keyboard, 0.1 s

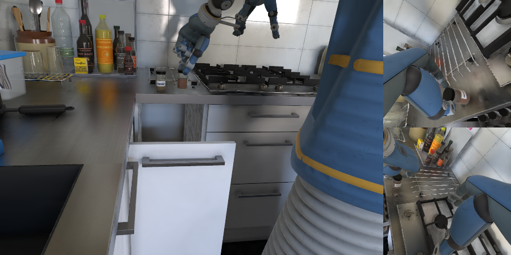R 285 20 1223, 0 100 0, -81 0 59, 154, tips 26 -17 196, 37 167 198, 7 168 200, -22 168 194. L -20 177 1113, -35 93 -12, 34 1 -94, 24, tips 26 -42 198, 27 -112 199, 11 -70 102, -19 -68 91. Camera 652, 2 37 93, 100 -6 0

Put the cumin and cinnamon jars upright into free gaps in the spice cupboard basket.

L> d7 r3 s21 q3 x15
